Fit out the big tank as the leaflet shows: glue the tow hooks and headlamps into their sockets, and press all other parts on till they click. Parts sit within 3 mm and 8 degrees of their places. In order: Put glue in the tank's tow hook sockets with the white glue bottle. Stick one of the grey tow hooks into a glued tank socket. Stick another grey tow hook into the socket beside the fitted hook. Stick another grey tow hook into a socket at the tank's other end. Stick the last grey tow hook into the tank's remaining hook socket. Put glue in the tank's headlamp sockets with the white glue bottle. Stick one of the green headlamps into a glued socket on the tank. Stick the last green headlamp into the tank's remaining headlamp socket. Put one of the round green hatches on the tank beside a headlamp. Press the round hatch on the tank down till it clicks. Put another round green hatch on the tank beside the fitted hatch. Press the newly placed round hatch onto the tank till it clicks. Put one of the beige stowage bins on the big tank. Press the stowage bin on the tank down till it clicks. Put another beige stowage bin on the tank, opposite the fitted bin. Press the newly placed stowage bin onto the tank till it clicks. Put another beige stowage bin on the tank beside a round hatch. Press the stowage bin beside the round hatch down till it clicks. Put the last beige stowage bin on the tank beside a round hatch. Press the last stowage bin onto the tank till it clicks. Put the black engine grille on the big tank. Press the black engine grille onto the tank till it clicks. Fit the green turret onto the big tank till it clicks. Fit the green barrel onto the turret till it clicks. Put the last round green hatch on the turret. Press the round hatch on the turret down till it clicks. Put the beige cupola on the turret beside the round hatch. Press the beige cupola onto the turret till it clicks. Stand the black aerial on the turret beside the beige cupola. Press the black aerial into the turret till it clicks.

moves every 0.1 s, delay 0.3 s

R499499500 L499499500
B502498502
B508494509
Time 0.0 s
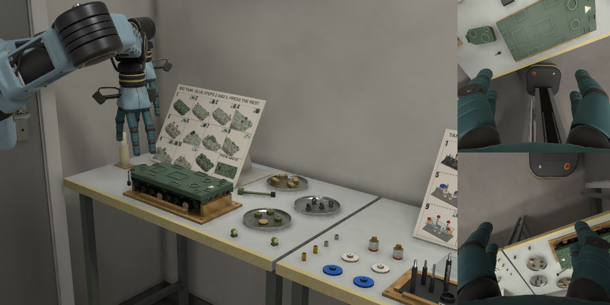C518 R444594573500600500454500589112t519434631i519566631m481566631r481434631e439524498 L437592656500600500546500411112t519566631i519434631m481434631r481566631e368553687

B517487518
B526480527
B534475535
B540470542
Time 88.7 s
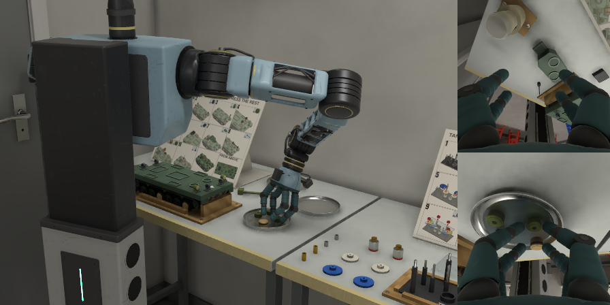C518 R529658616464590475556500417023t518480631i519520631m481520631r481481631e561564568 L413633720499597476600500498069t519543631i519457631m481457631r481542631e360568679

R499498499t500505498i500492497m500494498r500507497
R495486500t500506498i500491497m500493498r500508497
R489472503t500504499i500494499m500498500r500503500
R474461509t500503499i500495499m500501500r500499501
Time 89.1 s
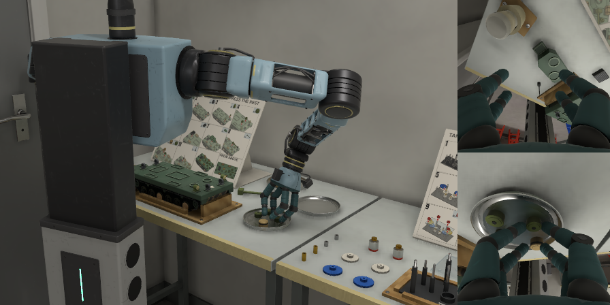C518 R529658616464590475556500417019t518483631i519518631m481516630r481485630e561564568 L413633720499597476600500498069t519543631i519457631m481457631r481542631e360568679

R459457513
R446458518i500494498m500501500r500499500
R440462521t500504499i500493498m500499500r500501500e500496533
R436469522t500505499i500492497m500498499r500502499e498498543
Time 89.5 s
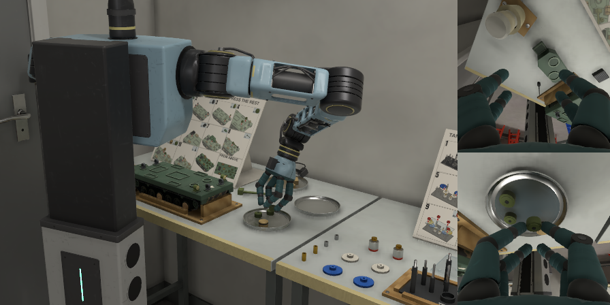C518 R524649617464590476556500417018t518483631i519518631m481513629r481489629e561562566 L413632720499597476600500498069t519543631i519457631m481457631r481542631e360568679

R434474522i500491497m500497499r500503499e494497552
R431480523t500506498m500497499r500503499e489501558
R431485523
R433496522
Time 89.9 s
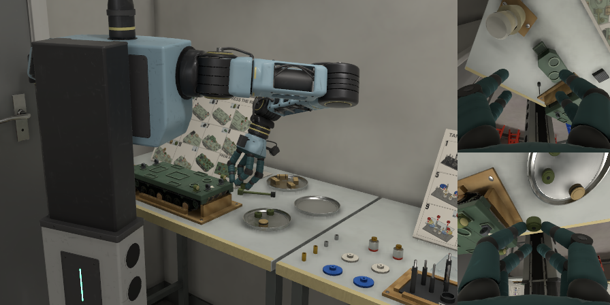C518 R503636625465590475556500417018t518483631i519517631m481512629r481490629e561561575 L413633720499597476600500498069t519543631i519457631m481457631r481542631e360568679

R439505520
R456515514
R473519508
R488516503
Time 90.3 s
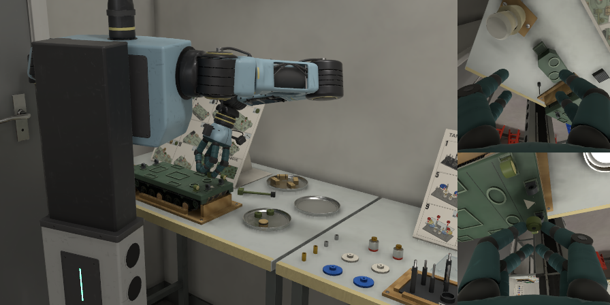C518 R480632633465590475557499418017t518484631i519517631m481510628r481492628e556562596 L413633720499597476600500498069t519543631i519457631m481457631r481542631e360568679

hold
hold
Rt500503499i500494498m500502501r500498501
Rm500503501r500497501
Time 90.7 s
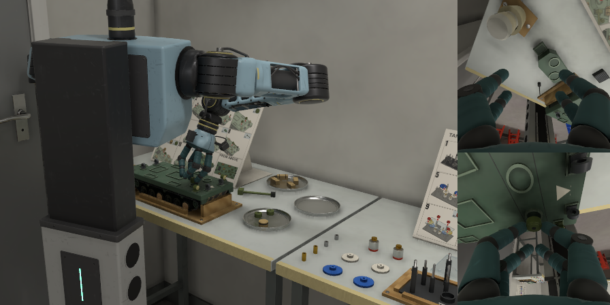C518 R470638636464590475557499418017t518484631i519517631m481510628r481492628e549566607 L413633720499597476600500498069t519543631i519457631m481457631r481542631e359568679

hold
R500501499500500499500
R501502499
R500503499500500498500
R500503499500500499500
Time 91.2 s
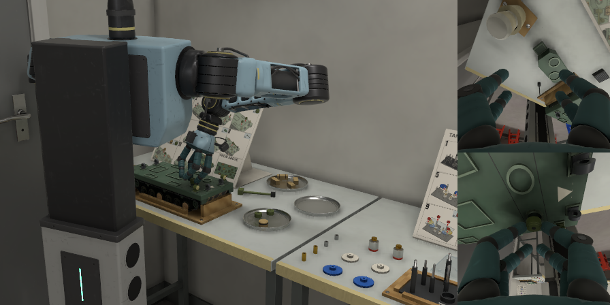C518 R470638636464590475556500417018t518483631i519517631m481512629r481490629e549567607 L413633720499597476600500498069t519543631i519457631m481457631r481542631e359568679

R499503499
R499502498
R499502498
hold
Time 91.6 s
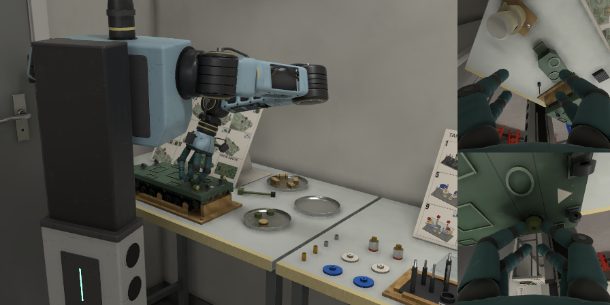C518 R470639636465590475556499417018t518483631i519517631m481513629r481490629e548567607 L413633720499597476600500498069t519543631i519457631m481457631r481542631e359568679

R500501499
hold
hold
hold
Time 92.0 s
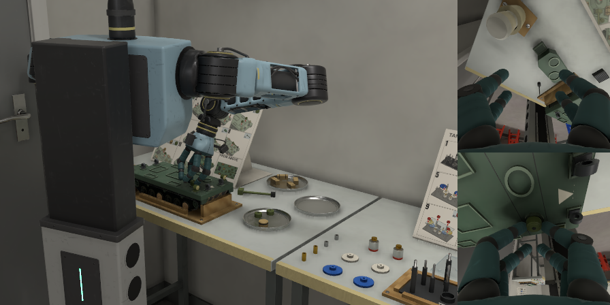C518 R470640636465590475556499417018t518484631i519518631m481513629r481490629e548567608 L413633720499597476600500498069t519543631i519457631m481457631r481542631e359568679

R500497499
R500495499
R499495499
R500496499499500501500
hold
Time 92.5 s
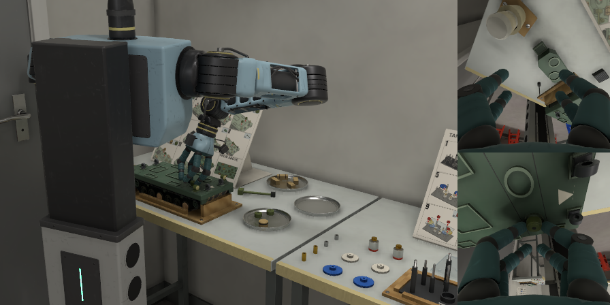C518 R470640636465590475556499417018t518484631i519518631m481513629r481490629e548567607 L413633720499597476600500498069t519543631i519457631m481457631r481542631e359568679

hold
hold
hold
hold
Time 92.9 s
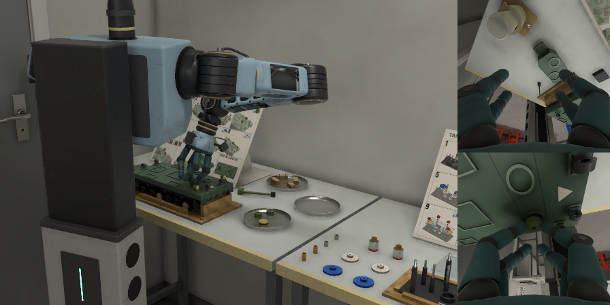C518 R470638636465590475556499417018t518483631i519518631m481513629r481490629e549567607 L413633720499597476600500498069t519543631i519457631m481457631r481542631e359568679

R500500498
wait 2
R501501498
R501501499500500499500
R501502499
R500502499
R499503498
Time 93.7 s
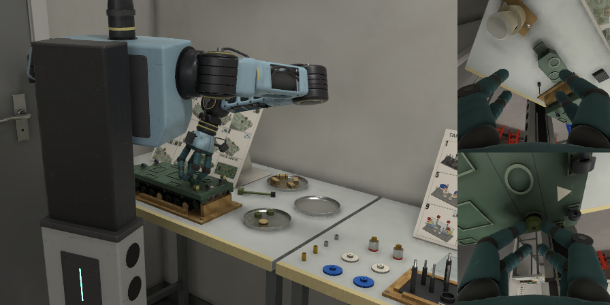C518 R470639636465590474556499417018t518483631i519518631m481513629r481490629e549567607 L413633720499597476600500498069t519543631i519457631m481457631r481542631e359568679

R499503498
R499502498
hold
R500501498
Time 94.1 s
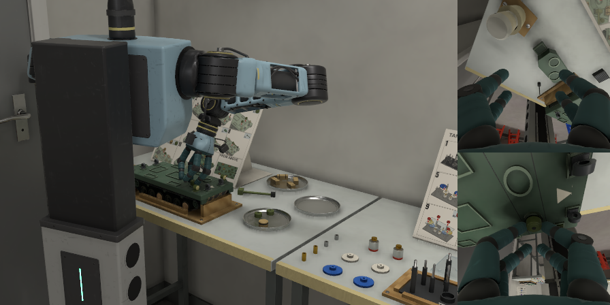C518 R470639636465590474556498417018t518483631i519518631m481513629r481490629e548567607 L413633720499597476600500498069t519543631i519457631m481457631r481542631e359568679

hold
hold
R500500499
hold
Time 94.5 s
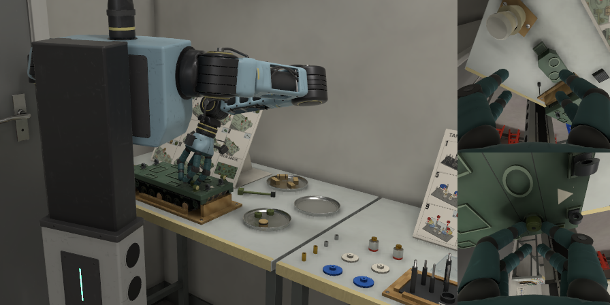C518 R470640636465590474556498417017t518483631i519517631m481513629r481490629e548568608 L413633720499597476600500498069t519543631i519457631m481457631r481542631e359568679

Rt500503500i500496499
Rt500501500i500499500
R500501499t500499500i500501500m500501500r500499500
Rt500497500i500503500m500504500r500496500
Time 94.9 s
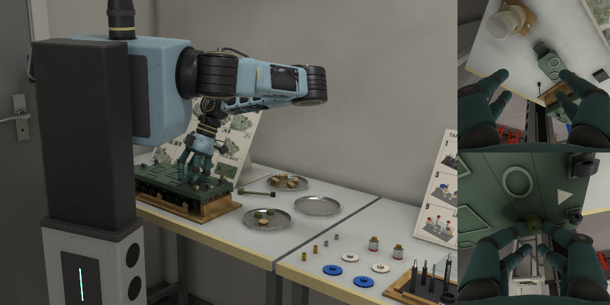C518 R470640636465590474556498417017t518483631i519517631m481513629r481490629e548568608 L413633720499597476600500498069t519543631i519457631m481457631r481542631e359568679

R500499499t500495500i500505500m500506500r500494500
R500495499t500491500i500508500m500509501r500489501
R500490499t500491500i500505500m500508501r500489501
R499487501t500496500m500506501r500492501
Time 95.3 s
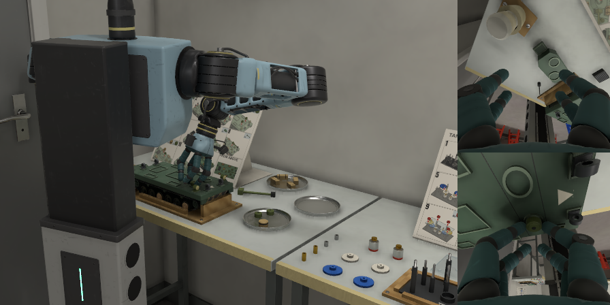C518 R470640636465590474556498417021t518482631i519519631m481514629r481488629e548568608 L413633720499597476600500498069t519543631i519457631m481457631r481542631e359568679

R497487503t501500500m500504501r500495501
R494491509501500501500t500502500
R492496514502501501500
R493501513
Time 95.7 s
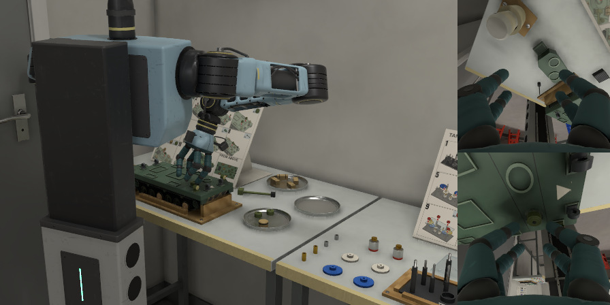C518 R470637636465590474556498417035t518473631i519525631m481523630r481477630e548567607 L413633720499597476600500498069t519543631i519457631m481457631r481542631e359568679

R496504508m500501500
R498507502
R500509499
R500510498
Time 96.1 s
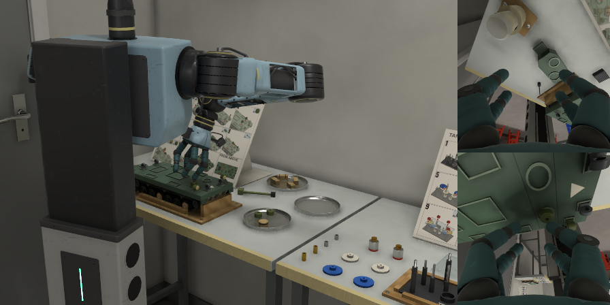C518 R467636641465590476556500417033t518475631i519525631m481524631r481476631e547566610 L413633720499597476600500498069t519543631i519457631m481457631r481542631e359568679

R501511499
hold
R500508500i500502502
R500500500i500502503
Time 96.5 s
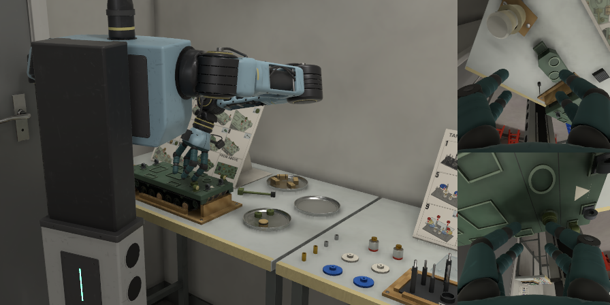C518 R467638641465590476556499417032t518475631i519524630m481525631r481476631e546567611 L412632720499597476600500498069t519543631i519457631m481457631r481542631e359568679

R501493500i500503504e503494498
R501492499
R500493498
Ri500499499
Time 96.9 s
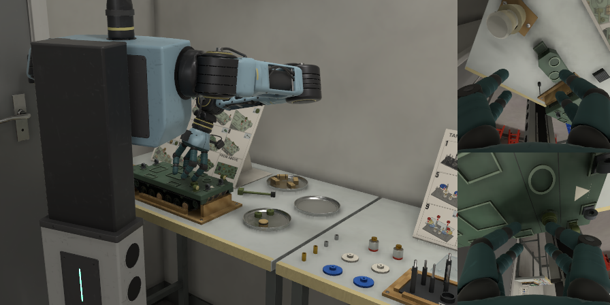C518 R467638641466591475555498417033t518475631i519524630m481525631r481476631e545567612 L412633720499597476600500498069t519543631i519457631m481457631r481542631e360568679

hold
hold
R501489499t500494500i500505499m500506500r500494500 L510493502t500493500i500506500m500507500r500493500
R501477499t500493500i500507500m500507500r500492500 L522485506t500487500i500512500m500513500r500487500
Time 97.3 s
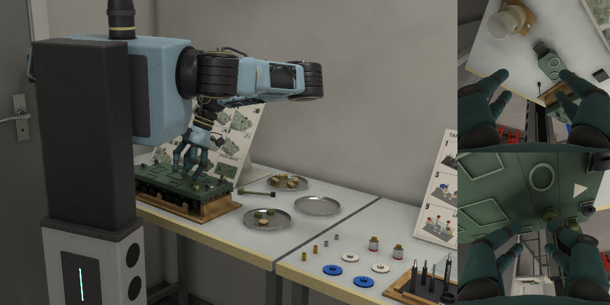C518 R467636641465590476555500417034t518475631i519526632m481525631r481476631e546566611 L413633720499597476600500498069t519543631i519457631m481457631r481542631e359568679

R501465499 L536474510t500487500i500512500
R500460499 L545468513t500488500i500512500m500512500r500488500
R500464499 L547466514t500499500i500505500m500504500r500496500
R500472498 L544468513t500496499i500506499m500506499r500494499
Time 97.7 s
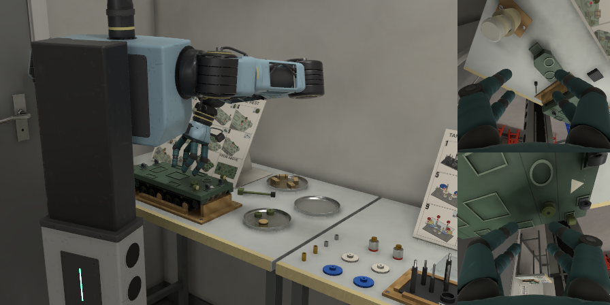C518 R467631641464590476555500417043t518470631i519530631m481530631r481470631e547564611 L417630721499597476600500498054t519534631i519464631m481465631r481535631e362568680

R500484498 L535475509t500496500i500505500m500504500r500496500
L525481506i500505500m500505500r500496500
L514490503t500500501i500501500m500501500r500499500
L506495500t500497500i500507499m500506499r500494499
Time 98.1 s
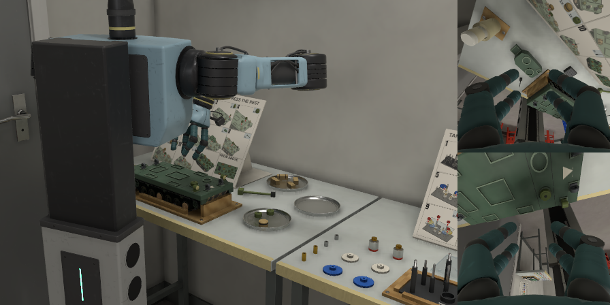C518 R467619641465591477555500417047t518468631i519532631m481532631r481468631e548559610 L433618727499597475600500498039t519527630i519472631m481473631r481527631e378564684

Lt500500501i500501500m500499500r500501500
Lt500496499i500505499m500505499r500496499
L499499499500500499500t500499500i500499501m500499501r500501501
Lt500500499r500500501
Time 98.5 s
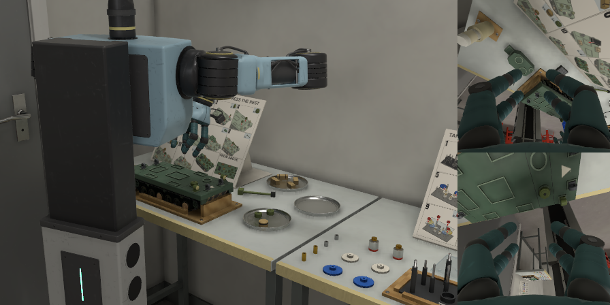C518 R467618641464590476556500417047t518468631i519532631m481532631r481468631e548558610 L438615728499597476600500498030t519524631i519477631m481477630r481523630e386562685

Lt500501500
Li500499500 B501500501
B507503505
B518508511
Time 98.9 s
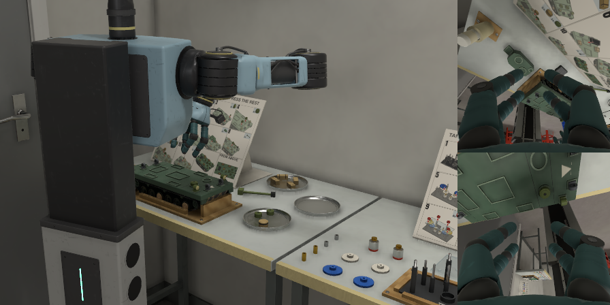C518 R467618641464590476556500417047t518468631i519532631m481532631r481468631e548558610 L438615728500597476600500498029t519522631i519478631m481477631r481523631e386562685

B528512516
B530513517
B524510513
hold
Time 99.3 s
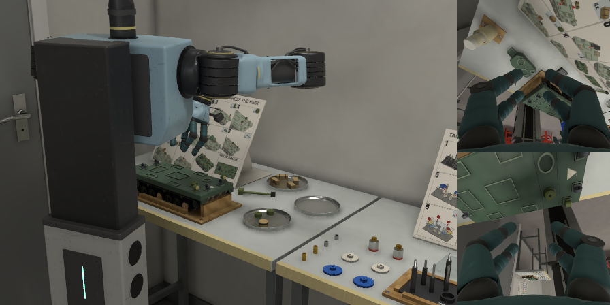C518 R466618646465590476557501418047t518468631i519532631m481532631r481468631e548558615 L435614732500597476600500500030t519523631i519477631m481477631r481523631e384562688

hold
hold
hold
hold
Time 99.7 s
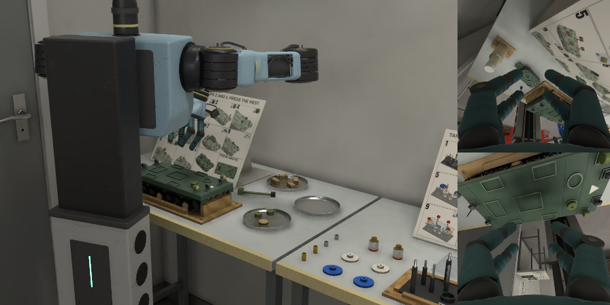C518 R463619659466590474560499420047t518468631i519532631m481532631r481468631e546558630 L430616744501597475600499503030t519523631i519477631m481477631r481523631e380562696

hold
hold
hold
hold
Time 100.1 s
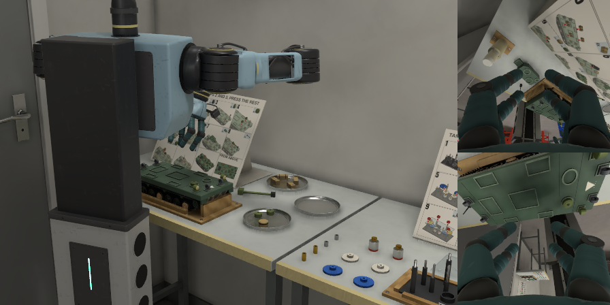C518 R464618656466590474560500420047t518468631i519532631m481532631r481468631e546558629 L430615742501597476600500503030t519523631i519477631m481477631r481523631e380562696

hold
hold
hold
R513503491501506499500
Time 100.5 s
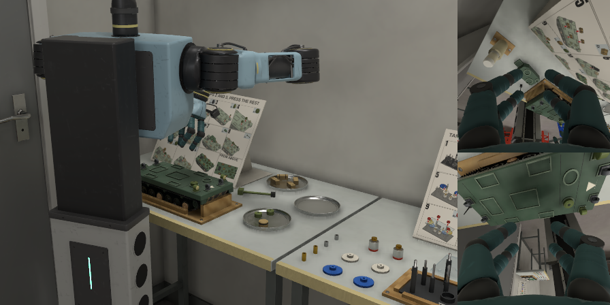C518 R464618656466590475560500420047t518468631i519532631m481532631r481468631e546558629 L430615742501597476600500503030t519523631i519477631m481477631r481523631e380562696

R528507481501512498500
R546515470502520497500
R556523464502524497500
R561530461501527496500
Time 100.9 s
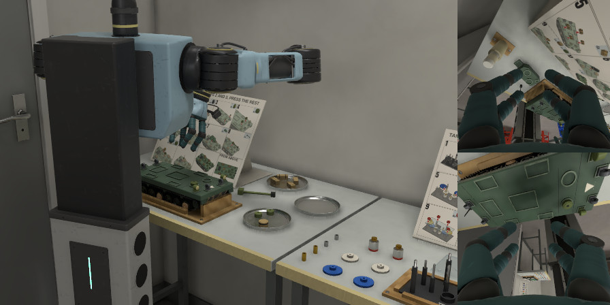C518 R466619655465591476557500418047t518468631i519532631m481532631r481468631e547558628 L430615742501597476600500503030t519523631i519477631m481477631r481523631e380562696

R561533461501527496500
R560535461500527495500
R559537462500526495500
R556539464499525495500
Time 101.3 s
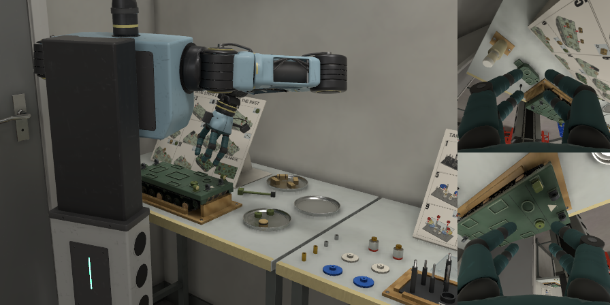C518 R485627644463592489530501405047t518468631i519532631m481532631r481468631e559559603 L430615742501597476600500503030t519523631i519477631m481477631r481523631e380562696

R551539467499522495500
R539536475499517495500
R527529483500511496500
R513518491500506498500
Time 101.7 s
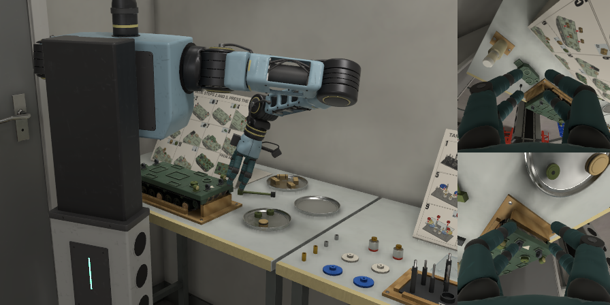C518 R506641631465594500499500400047t518468631i519532631m481532631r481468631e560559573 L430615742501597476600500503030t519523631i519477631m481477631r481523631e380562696

hold
hold
hold
hold
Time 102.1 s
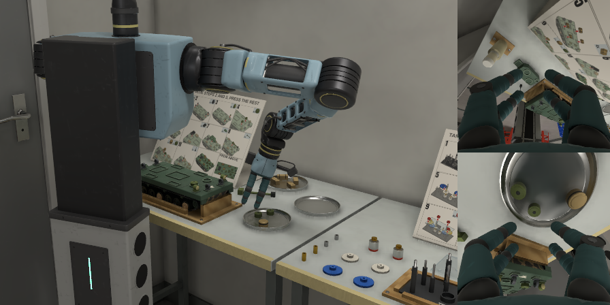C518 R515650626469595504486500401047t518468631i519532631m481532631r481468631e558558564 L430615742501597476600500503030t519523631i519477631m481477631r481523631e381562696

hold
hold
R499499501
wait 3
R499510499t500506500i500494500m500494500r500506500
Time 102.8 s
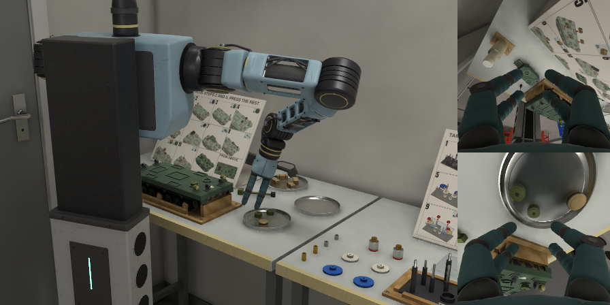C518 R515650626469595504485500401047t518468631i519532631m481532631r481468631e558558564 L430615742501597476600500503030t519523631i519477631m481477631r481523631e380562696

R499520499t500512500i500488500m500488500r500512500
R499525499t500512500i500488500m500488500r500512500
R499522499t500511500i500488500m500488500r500512500
R499513499t500503499i500495499m500496499r500505499
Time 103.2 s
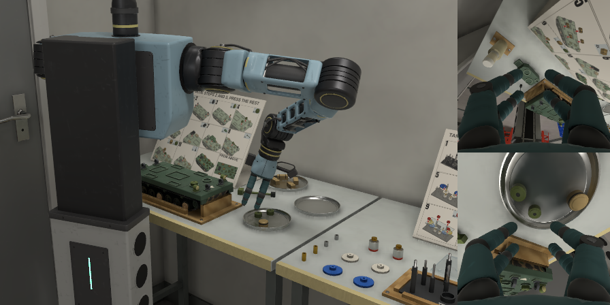C518 R515652626469595505485500401042t518471631i519529631m481529631r481470631e558558564 L430615742501597476600500503030t519523631i519477631m481477631r481523631e380562696

Rt500503500i500496500m500497500r500504500
R499501499t500502499i500496498m500497499r500503499
Rt500506499i500492498m500493498r500507498
hold
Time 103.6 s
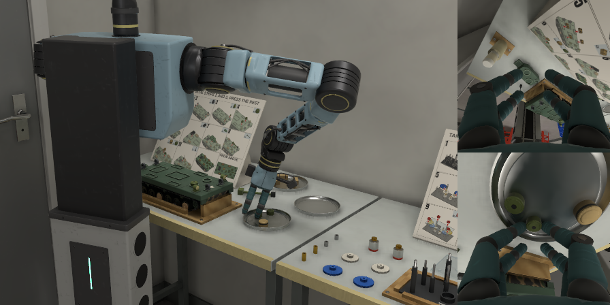C518 R515659626469595504485500401020t518482631i519518631m481518631r481482631e559560569 L430615742501597476600500503030t519523631i519477631m481477631r481523631e380562696

Ri500492498m500495499
Rm500497499r500503499
R499498500
R499486507
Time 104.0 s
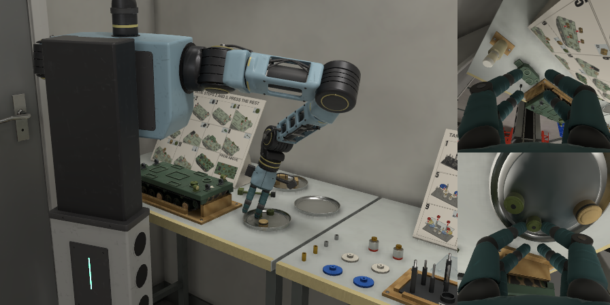C518 R515659626469595504485500401017t518484631i519517631m481512629r481488629e559560569 L430615742501597476600500503030t519523631i519477631m481477631r481523631e380562696

R497472516
R492457531
R485450543
R474448549e508497542
R463450547
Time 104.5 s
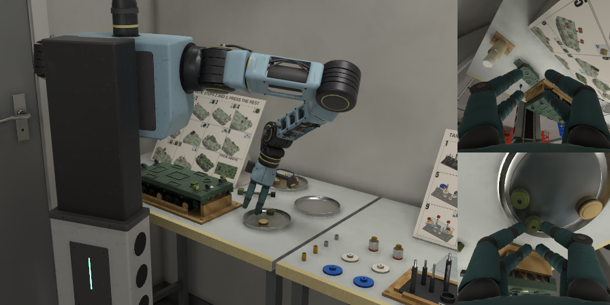C518 R515655629469595505485500401017t518483631i519517631m481510628r481490628e559560569 L430615742501597476600500503030t519523631i519477631m481477631r481523631e380562696

R449457537
R437467524
R431487511
R435505501
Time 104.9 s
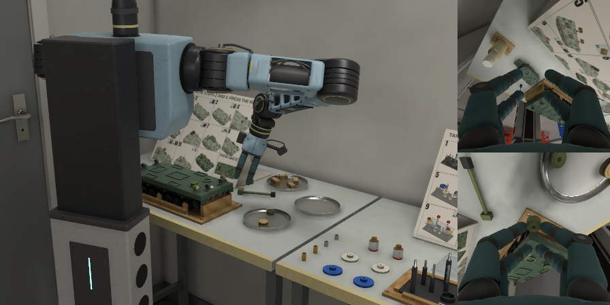C518 R507638644469595505485500401017t518483631i519517631m481510628r481490628e561559580 L430615742501597476600500503030t519523631i519477631m481477631r481523631e380562696

R453521496
R472526495
R489521496
hold
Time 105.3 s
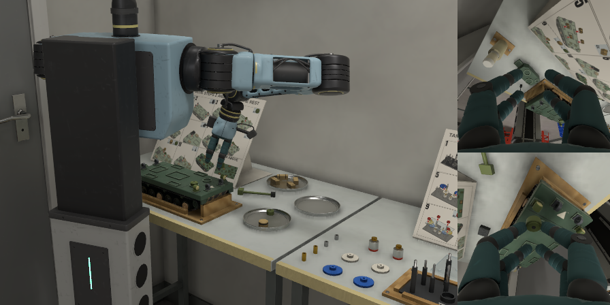C518 R485631650470595504485500401017t518483631i519517631m481510628r481490628e560560602 L430615742501597476600500503030t519523631i519477631m481477631r481523631e380562696

hold
hold
hold
hold
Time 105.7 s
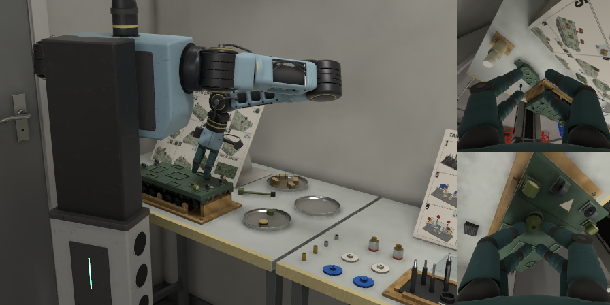C518 R478638650469595504485500401017t518483631i519517631m481510628r481490628e557565608 L430615742501597476600500503030t519523631i519477631m481477631r481523631e380562696

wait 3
R500500499
hold
hold
R499501498
R499502498499500499500
R499503498
R499503499
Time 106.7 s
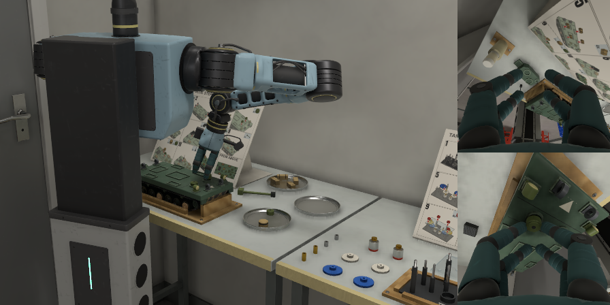C518 R478639649469595504485500401017t518483631i519517631m481510628r481490628e557565608 L430615742501597476600500503030t519523631i519477631m481477631r481523631e380562696

R499503499
R498503500
hold
R499502500
